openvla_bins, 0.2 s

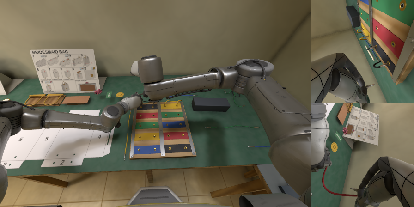R -45 -142 609, 34 -3 94, -87 -39 30, 0, tips 18 43 123, 20 58 124, 7 49 68, -11 47 60. L -127 -38 721, -21 -42 88, -97 19 -14, 0, tips 18 -42 123, 19 -57 124, 7 -48 68, -11 -46 60. Base. Head -2 49. Camera 628, 0 -66 -75

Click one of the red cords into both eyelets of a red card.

154 144 150 139 124 115 0 128 128 128 128 128 128 128 128 128 128 128 128 137 139 123 122 128 130 0 128 128 128 128 128 128 128 128 128 128 128 128 128 128 128 128 128
